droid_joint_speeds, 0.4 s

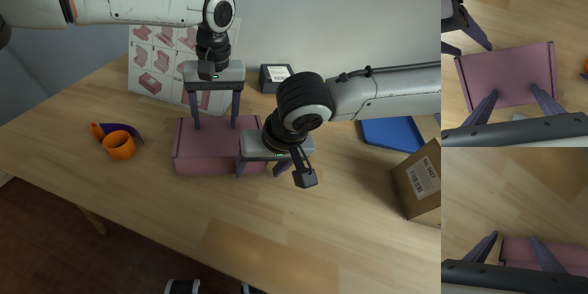R joints 100 35 -101 123 82 -78 87, 397 -95 26, 20 5 -98, -5 100 4, 88. L joints 113 5 -116 69 120 -78 58, 519 15 84, 0 0 -100, -3 100 0, 88. Torso joints 210. Base. Head 0 50. Camera 145 0 425, 65 0 -76, 0 -100 0

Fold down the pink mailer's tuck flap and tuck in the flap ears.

[-0.01, -0.01, 0.00, -0.02, 0.00, 0.00, -0.02, 0.31, 0.00, 0.00, 0.00, 0.00, 0.00, 0.00, 0.00, 0.31, 0.000, 0.000, 0.000, 0.000, 0.00, 0.00]
